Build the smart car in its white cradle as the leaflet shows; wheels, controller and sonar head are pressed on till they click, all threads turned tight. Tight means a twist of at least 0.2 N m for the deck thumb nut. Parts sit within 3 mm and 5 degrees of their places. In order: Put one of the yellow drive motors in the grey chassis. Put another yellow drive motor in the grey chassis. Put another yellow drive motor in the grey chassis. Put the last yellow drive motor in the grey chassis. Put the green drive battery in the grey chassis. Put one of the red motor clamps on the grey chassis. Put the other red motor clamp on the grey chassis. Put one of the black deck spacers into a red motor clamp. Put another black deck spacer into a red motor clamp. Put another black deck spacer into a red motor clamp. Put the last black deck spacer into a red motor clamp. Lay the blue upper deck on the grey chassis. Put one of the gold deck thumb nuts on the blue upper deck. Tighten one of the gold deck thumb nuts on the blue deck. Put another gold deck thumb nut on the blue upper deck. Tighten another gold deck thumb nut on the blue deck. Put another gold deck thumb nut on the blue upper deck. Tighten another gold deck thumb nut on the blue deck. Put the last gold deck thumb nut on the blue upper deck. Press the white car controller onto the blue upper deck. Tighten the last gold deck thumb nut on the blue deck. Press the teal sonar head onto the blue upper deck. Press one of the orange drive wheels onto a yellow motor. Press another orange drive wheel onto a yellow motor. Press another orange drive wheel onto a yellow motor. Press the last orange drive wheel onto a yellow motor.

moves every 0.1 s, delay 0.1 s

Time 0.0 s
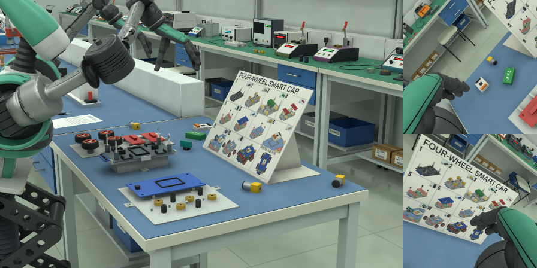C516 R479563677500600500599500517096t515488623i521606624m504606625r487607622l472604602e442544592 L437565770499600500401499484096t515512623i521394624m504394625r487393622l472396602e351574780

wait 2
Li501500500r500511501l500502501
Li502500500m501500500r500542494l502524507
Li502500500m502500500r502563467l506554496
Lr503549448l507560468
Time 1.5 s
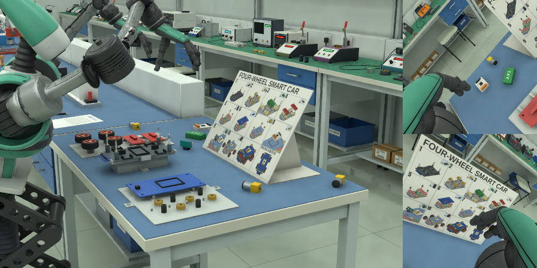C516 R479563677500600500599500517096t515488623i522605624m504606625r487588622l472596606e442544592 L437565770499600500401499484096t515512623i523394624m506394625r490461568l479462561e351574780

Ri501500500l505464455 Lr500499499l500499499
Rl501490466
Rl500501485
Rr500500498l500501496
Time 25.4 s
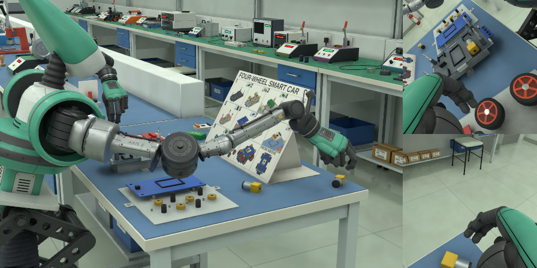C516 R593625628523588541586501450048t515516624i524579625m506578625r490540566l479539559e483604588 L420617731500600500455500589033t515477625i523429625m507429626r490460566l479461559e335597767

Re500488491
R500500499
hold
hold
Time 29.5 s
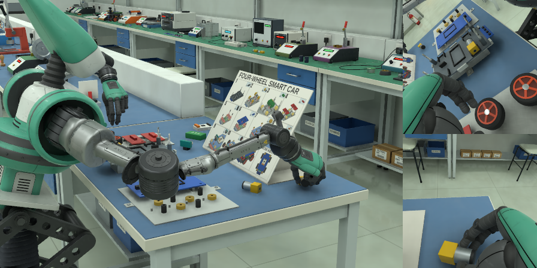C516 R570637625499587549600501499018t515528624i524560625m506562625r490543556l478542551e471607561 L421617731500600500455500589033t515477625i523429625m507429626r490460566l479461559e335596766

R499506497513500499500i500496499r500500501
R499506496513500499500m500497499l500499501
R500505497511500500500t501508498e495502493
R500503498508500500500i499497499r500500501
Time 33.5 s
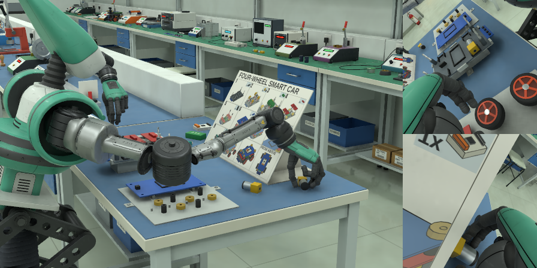C516 R569639626499600500600501501029t515524625i524567626m506568625r490540566l478539559e479603572 L420617731500600500455500589033t515477625i523429625m507429626r490460566l479461559e335597767

Rt500505500i500494500m500495500
Rt500505500i500494500m500495500
Rt500501500i500499500m500495500
Rt501505499i499497499m500499499
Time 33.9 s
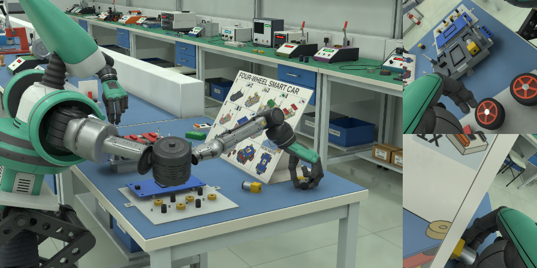C516 R569639625499600500600501501021t515527625i524562626m506563626r490540566l478539559e479603572 L420617731500600500455500589033t515477625i523429625m507429626r490460566l479461559e335597767

Rt501511497i499495498m500498498r500500498l501500499
R500499500t501516495i499492497m500495497r500500497l501500497
R499493500t501516495r500500497
R499485500t502515496m499493498r500500497l501500497
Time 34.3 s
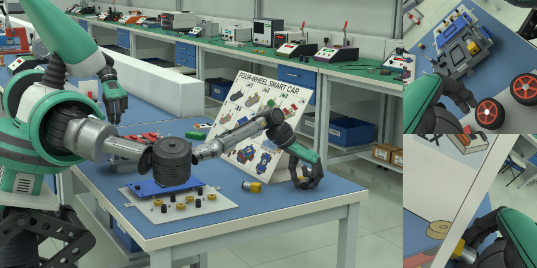C516 R569639625499600500600501501019t514529624i524562625m507563625r490540563l479539557e479603572 L421617731500600500455500589033t515477625i523429625m507429626r490460566l479461559e335597767

R499472500500497500500i498492498r500500497
R500460500500492500500r500500497l500500498
R500450500500482500500r500500497l500500498
R500447500500475500500
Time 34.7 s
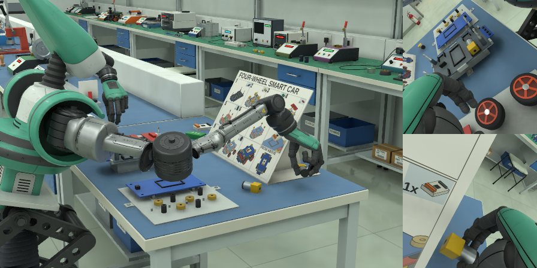C516 R569627626499600499600501509019t515529624i524562626m506562625r490540560l479539555e479600572 L421617731500600500455500589033t515477625i523429625m507429626r490460566l479461559e335597767

R500455500500473500500r500501498l500501498
R500468500500476500500
R500485500500484499500
R500497500500493500500r500501499l500501499
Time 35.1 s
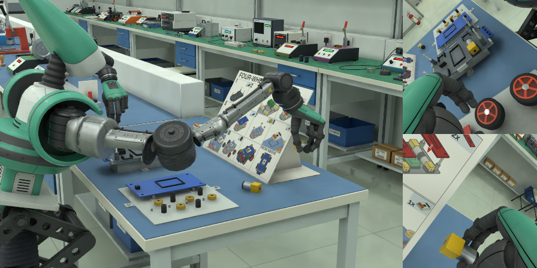C516 R569611626498600499591502542019t515529624i524562626m506562625r490541558l479540552e481594574 L420617731500600500455500589033t515477625i523429625m507429626r490460566l479461559e335597767

R500502500500498500500
R500501500
Rm500494497r499501499l500501499
hold
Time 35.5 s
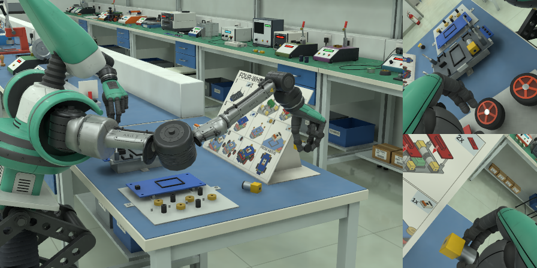C516 R569612626499600499589501546019t515529624i524562626m506562625r490541557l478541552e481594575 L421617731500600500455500589033t515477625i523429625m507429626r490460566l479461559e335597767

hold
R499491500
R497482501500499500500
R490473506500498500500e500488501
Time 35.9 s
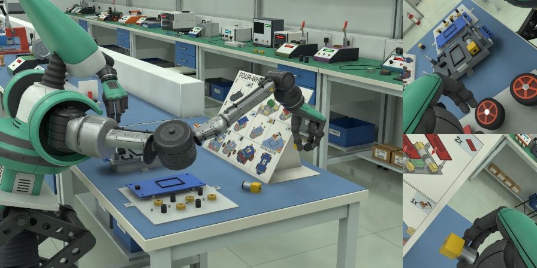C516 R569610626499600499589501545019t515529624i524562626m506562625r490542556l478542551e481594575 L421617731500600500455500589033t515477625i523429625m507429626r490460566l479461559e335597767

R480471512500497500500
R465475521500496500500
R453484528500496500500
R445492532500496500500
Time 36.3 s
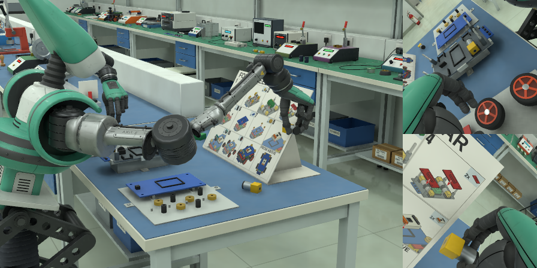C516 R559600632499600499587501549019t515529624i524562626m506562625r490542556l478542551e481590574 L420617731500600500455500589033t515477625i523429625m507429626r490460566l479461559e335597767

R443494534500496501500
R442495535500496501500e498501495
R442495535500496501500e499499498
R442495534500496501500
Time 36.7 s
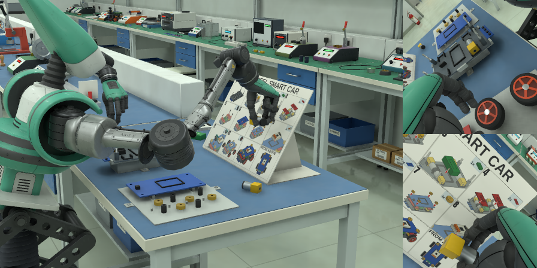C516 R537597646500600499584501554019t515529624i524562626m506562625r490542556l478542551e479592570 L421617731500600500455500589033t515477625i523429625m507429626r490460566l479461559e335597767

R442494534501496501500
R442494535501496501500
R442495535500495501500
R443495535500495501500
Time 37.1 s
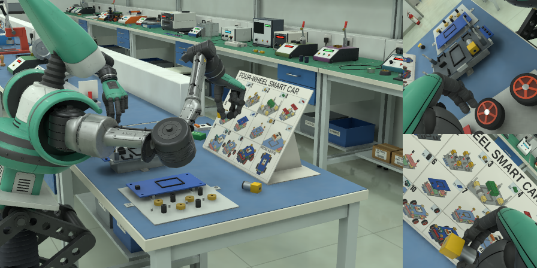C516 R514595660500600500581500558019t515529624i524562626m506562625r490542556l478542551e480592573 L421617731500600500455500589033t515477625i523429625m507429626r490460566l479461559e335596766

R443495534500496501500e508492528
R443494534500496501500
R442494534500496501500e506484534
R442494535500496500500e503477536
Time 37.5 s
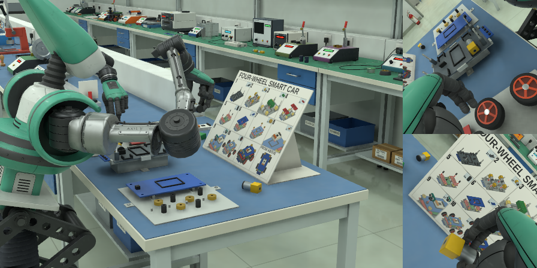C516 R492593674499600499578501563019t515529624i524562626m506562625r490542556l478542551e484589584 L421617731500600500455500589033t515477625i523429625m507429626r490460566l479461559e335597767

R443494534500496500500e500469534
R443494534500496501500e497467536
R446496532500496501500e494467535
R453499528500496500500e493475533
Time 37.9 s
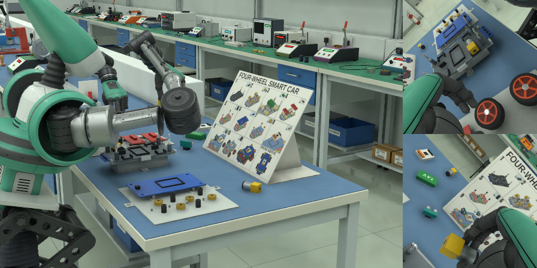C516 R469591688500600499574501567019t515529624i524562626m506562625r490542556l478542551e484578598 L420617731500600500455500590033t515477625i523429625m507429626r490460566l479461559e335596767

R463504522
R477507513501498501500
R490508506
hold
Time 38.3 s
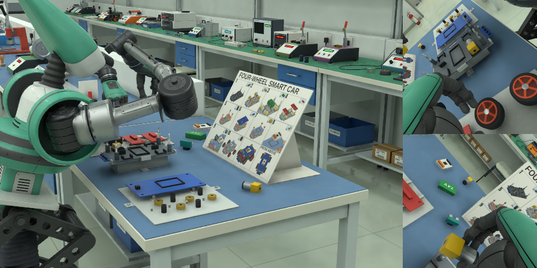C516 R456593696500600499572501569019t515529624i524562626m506562625r490542556l478542551e482571610 L420617731500600500455500589033t515477625i523429625m507429626r490460566l479461559e335596766

R500502500
hold
hold
hold
B499503496
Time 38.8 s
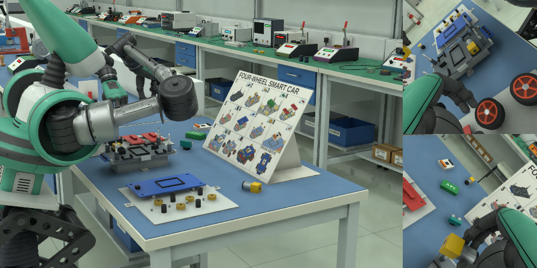C516 R456594697499600499572501570019t515529624i524562626m506562625r490542556l478542551e482572610 L420617731500600500455500589033t515477625i523429625m507429626r490460566l479461559e335596766

B498510483
B498521464
Rt501514496i499491497r500501499 B497531447
B497538436
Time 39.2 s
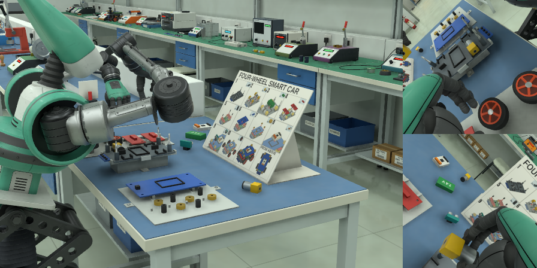C516 R457594694499600500576501565019t515529624i524562626m506562625r490542556l478542551e479572608 L424617731500600500461500592033t515477625i523429625m507429626r490460566l479461559e339596771

B496540432
B497538435
B497531445
B498522461
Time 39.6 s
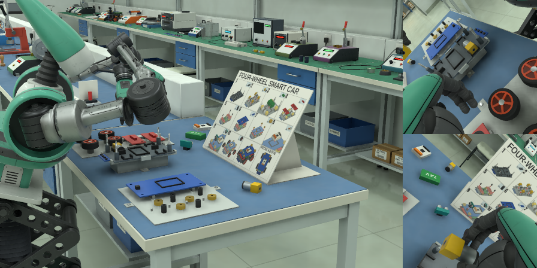C516 R457594691499600499587501550018t514528624i524561626m506562625r490543556l478542551e464572601 L431617733500600500479500598033t515477625i523429625m507429626r490460566l479461559e355596787

B499511480
R500499498
hold
hold
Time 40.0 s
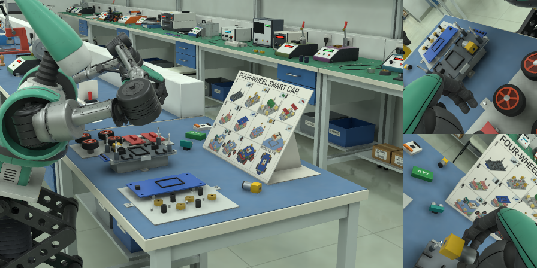C516 R458594690499600499589501545018t514528624i524561626m506562625r490543556l478542551e458572599 L434617733500600500484500599033t515477625i523429625m507429626r490460566l479461559e363596792

hold
hold
R499508501502500497500 L507500503500499499500t500504500i500496500m500496500
R499518501503500494500 L516501507t500508500i500492500m500492500
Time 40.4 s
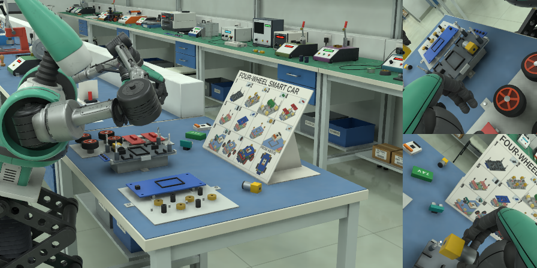C516 R458594690499600500589501545018t514528624i524561626m506562625r490543556l478542551e458572599 L434617733500600500484500599033t515477625i523429625m507429626r490460566l479461559e363596792

R498531501504500491500 L530502513501497498500
R498539501505500491500 L542504518501496497500
R498540501 L552505522502495496500e521437493
R499535500 L556505524502494495500e529450490
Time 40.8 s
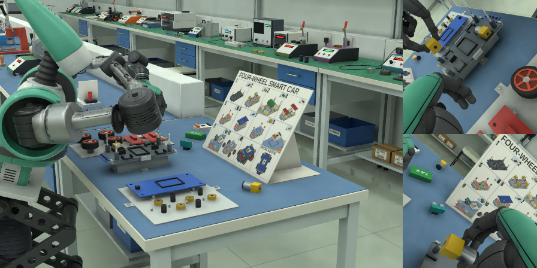C516 R458607690511599505588488545018t514528624i524561626m506562625r490543556l478542551e458577597 L448618739503600501479500598048t515485625i524422625m507421626r490460566l479461559e365581792

R500526500 L558505524502494494500
R500518500 L558505525501494494500
R500508500 L559505525501494494500
L558505526502494494500
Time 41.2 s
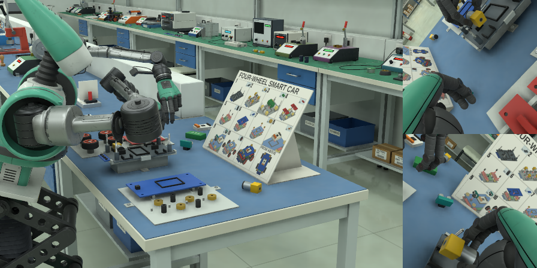C516 R458617691511599506588487545018t514528624i524561626m506562625r490543556l478542551e459583596 L471620748510599504472499596048t515485625i524422625m507421626r490460566l479461559e379564787

L558505526503494494500e542504490
L558505526502494494500e543514491
L558506526502494494500e544518489
L558505526502494494500e544519485
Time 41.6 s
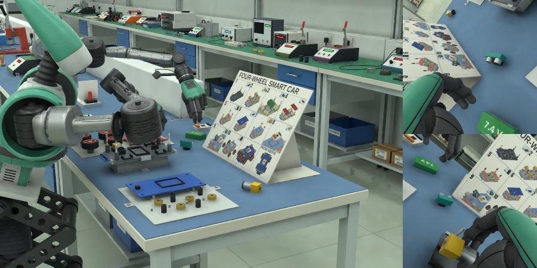C516 R458617690511599506588487545018t514528624i524561626m506562625r490543556l478542551e459584596 L495622758516598508464498593048t515485625i524422625m507421626r490460566l479461559e396564782

Rt503515496m500495498 L555507524502494495500e545522482
Re500498499 L550510522502495495500
L537515517502496496500e534522481
L525516512501497497500e522521486
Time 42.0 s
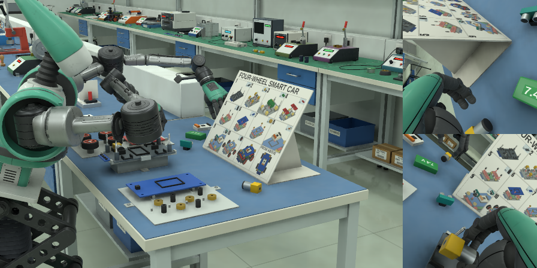C516 R458617691511599506588487545019t515528624i524561626m506562625r490543556l478542551e459584596 L517626767522597512458498591048t515485625i524422625m507421626r490460566l479461559e415572774

L510517507
L503513503
L500506501
hold
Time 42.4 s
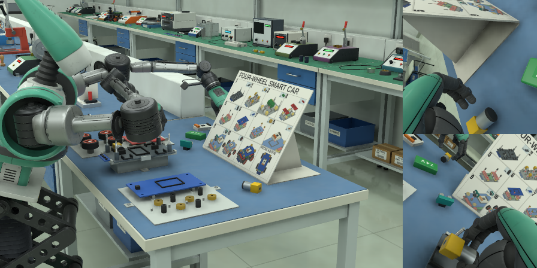C516 R458617691511599506588487545019t515528624i524561626m507562625r490543556l478542551e459583596 L521631769523596513457499590048t515485625i524422625m507421626r490460566l479461559e421578770

hold
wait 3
L501500499
hold
hold
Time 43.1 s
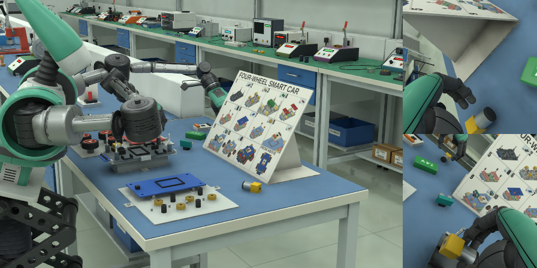C516 R458617691511599506588487545019t515528624i524561626m507562625r490543556l478542551e459583596 L521632769523596513456499590048t515485625i524422625m507421626r490460566l479461559e421578770

hold
R500503499501501500500 L499499500
R501507498501502500500
R501511497502502500500
R501512497502502501500
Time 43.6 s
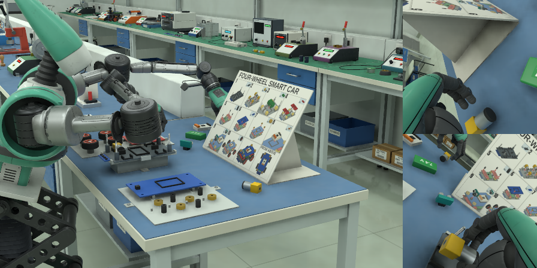C516 R458618690511599507589487544019t515528624i524561626m507562625r490543556l478542551e459584595 L521632769523596513456499590048t515485625i524422625m507421626r490460566l479461559e421578770

R500511498
R499509499
R498506499
R498504498
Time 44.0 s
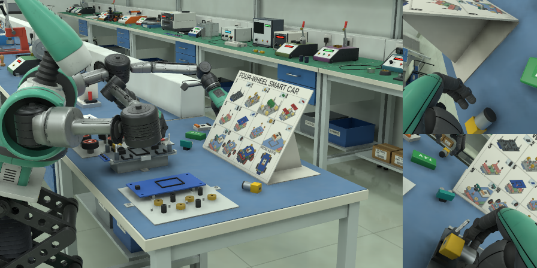C516 R458623690511599508590487542019t515528624i524561626m507562625r490543556l478542551e459586594 L521632769523596513456499590048t515485625i524422625m507421626r490460566l479461559e421578770

R499503498
R500503499499500502500
R501502500497500504500
R502502500497500506500
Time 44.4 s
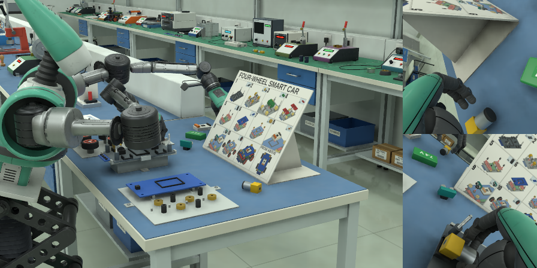C516 R458625689510599508590488542019t515528624i524561626m507562625r490543556l478542551e459587593 L521632769523596513456499590048t515485625i524422625m507421626r490460566l479461559e421578770

R502502501497500506500
R502503501497500506500
R501503501497500505500
R500503500498500503500
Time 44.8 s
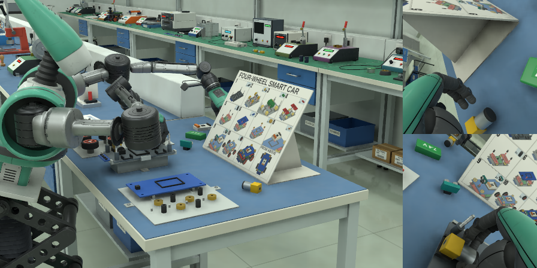C516 R458626689502600503591497542019t515528624i524561626m507562625r490543556l478542551e459588594 L521632769523596513456499590048t515485625i524422625m507421626r490460566l479461559e421578770

R500502500
hold
hold
hold
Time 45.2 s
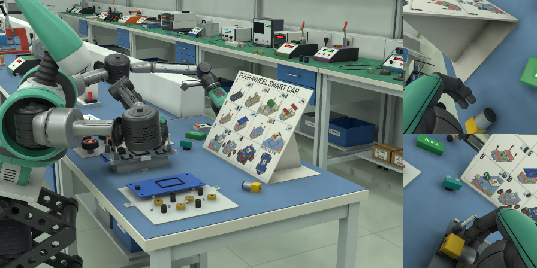C516 R458627689499600502591500542019t515528624i524561626m507562625r490543556l478542551e459588595 L521632769523596513456499590048t515485625i524422625m507421626r490460566l479461559e421578770

Rt501507498i499496498m500497499
R500500500500501500500t501500500i500500501m500499500
Rt500499500i500501500m500501500
R499499500t500499500i500502500m500502500
R499494500t500499500m500503500e500494500
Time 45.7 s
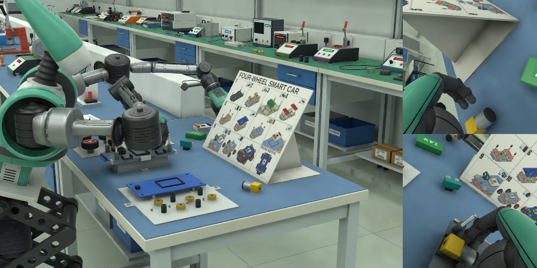C516 R458627689499600502591500541022t515526625i524563626m507563625r490543556l478542551e459588595 L521632769523596513456499590048t515485625i524422625m507421626r490460566l479461559e421578770

R500486500t500498500i500503500m500503500
R500473500t500496500i500507500m500505500r500499504l500498503
R500463500t500497500r500499503l500499503
R500456499t500499500m500503500r500498506l501498505
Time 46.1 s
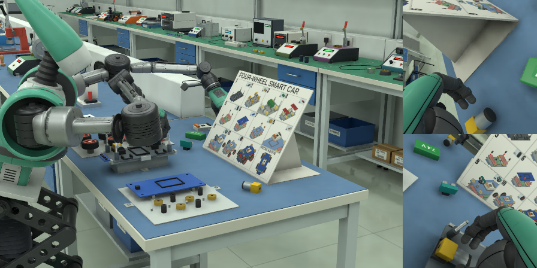C516 R458620689499600502591500541030t515524625i524568626m507568625r490542558l478541552e459585596 L521632769523596513456499590048t515485625i524422625m507421626r490460566l479461559e421578770

R502455495i499501500r500499504l501500503e497478500
R506461485l500500503
R513471471r500500502l500500502
R520484455r500500502
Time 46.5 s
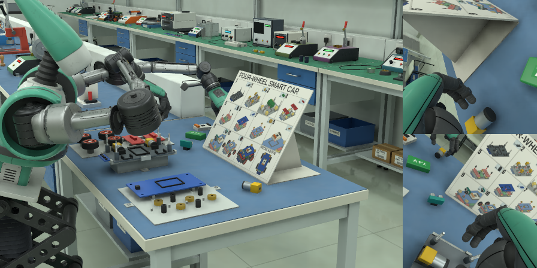C516 R459605687499600501591500541032t515523625i524571626m507570625r490541562l478540556e458578595 L521632769523596513456499590048t515485625i524422625m507421626r490460566l479461559e421578770

R526493444r500500502l501500501
R528498439499500500500r500500502l501500501
R529499438e469511443
R528500438r500500501l500499501e463509445
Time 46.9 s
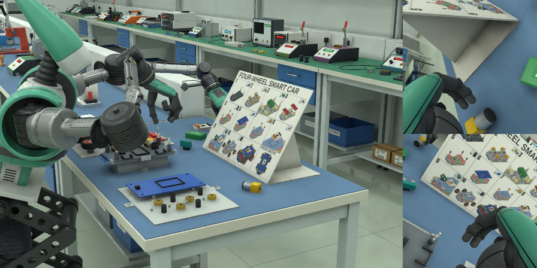C516 R470600663499600501591501542032t515523625i523571626m507570625r490541565l479540558e451582574 L521632768523596513456499590048t515485625i524422625m507421626r490460566l479461559e421578770

R529499437499499500500
R529500438
R528502441499500499500
R522508451
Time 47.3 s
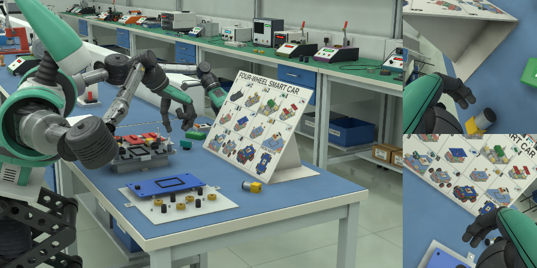C516 R481601638498600501590501543032t515523625i523571626m507570625r490541565l478539559e435586555 L521632769523596513456499590048t515485625i524422625m507421626r490460566l479461559e421578770

R516514464
R509516480499500500500
R504513492
R501508499
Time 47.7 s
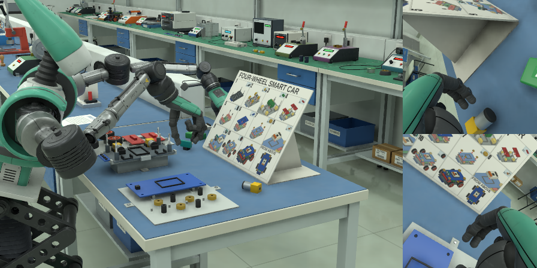C516 R487606625499600500591501542032t515523625i523571626m507570625r490541565l478539559e424588546 L521632769523596513456499590048t515485625i524422625m507421626r490460566l479461559e421578770

hold
R499500500
hold
hold
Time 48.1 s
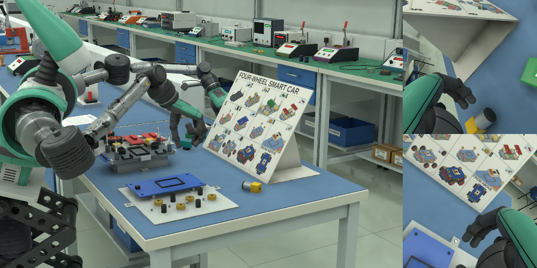C516 R487607625499600500591501542032t515523625i523571626m507570625r490541565l478539559e423588546 L521632769523596513456499590048t515485625i524422625m507421626r490460566l479461559e421578770

hold
L500505499t500496500i500503500m500504500
L501511498t500493500i500505500m500506500
L501515498i500505500m500506500
L500513499t500495500i500505500m500506500
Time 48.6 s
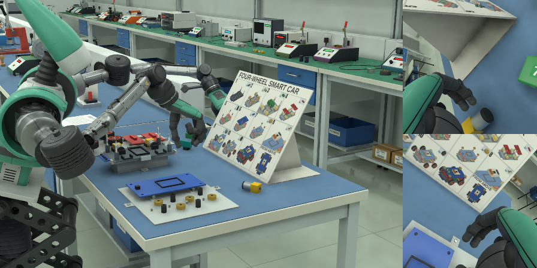C516 R487607625499600500591501542032t515523625i523571626m507570625r490541565l478539559e423588546 L521635768523596513456499590039t515480625i524425625m507426626r490460566l479461559e421579770

L500510499t500496500i500505500m500506500
L500506500500500499500t500496500i500505500m500506500
Lt500495500i500505500m500506500
Lt500495500i500505500m500506500
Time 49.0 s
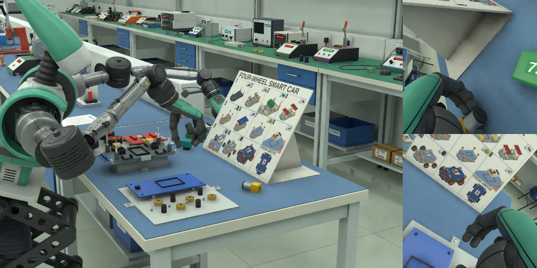C516 R487607625499600500591501542032t515523625i523571626m507570625r490541565l478539559e423588546 L521638768524596513456499590028t515475625i523431625m507433626r490460566l479461559e421581770

Lt500495500i500505500m500506499
Lt500499500i500505500m500501499
Li500505500
Lt500496499i500501500m500503499
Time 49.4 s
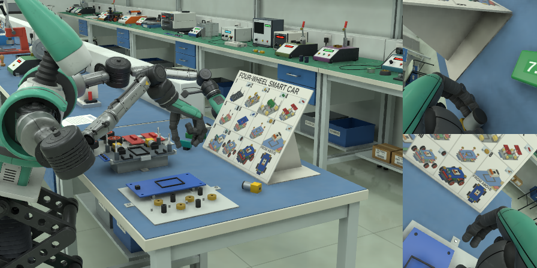C516 R487607625499600500591501542032t515523625i523571626m507570625r490541565l478539559e423588546 L521638768524596513456499590021t515473625i524437626m507436626r490460566l479461559e421581770

Lt501489498i500502499m499506499r500500499l500500499
L500499500t501484496i499505498m499508498r500500497l500500497
L500494500t501483495i499507498m499508497l501500497
L499486499500501500500r500500497
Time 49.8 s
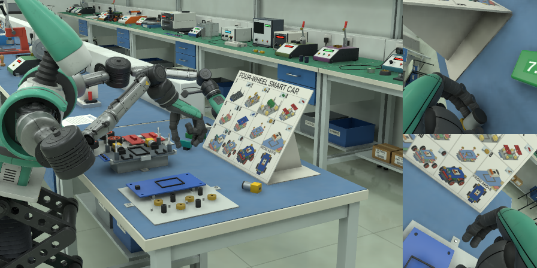C516 R487607625499600500591501542032t515523625i523571626m507570625r490541565l478539559e423588546 L521638768524596513456499590019t515471625i524437626m506438626r490460564l479461557e421581770

L496473495500505500500r500500497l501499498
L492463489500510500500t501485496l500500498
L485458478500519500500r500500497l500500498
L478459468500527500500l500500498
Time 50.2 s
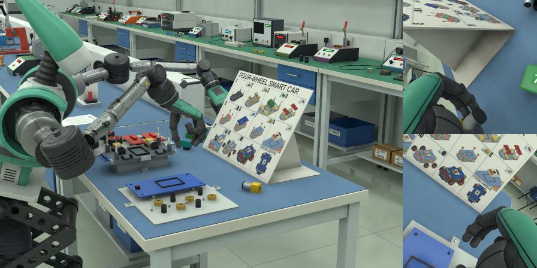C516 R487607625499600499591501542032t515523625i523571626m507570625r490541565l478539559e423588546 L519627765525596510465499594019t515471625i524437626m506438626r490460561l479460555e420577770

L473463459500534500500r500499497l500499498
L470469455500537500500
L467479450500539500500
L465488447500539501500r500499499l500499499
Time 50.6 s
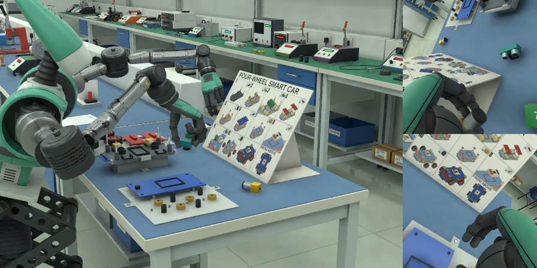C516 R487607625499600499591501542032t515523625i523571626m507570625r490541565l478539559e423588546 L509614749527596499511498599019t515471625i524437626m506438626r490460558l479460552e419572770

L464495445500539501500
L464496443499539501500
L463494443499539501500r499499499l500499499
L464492445500537501500
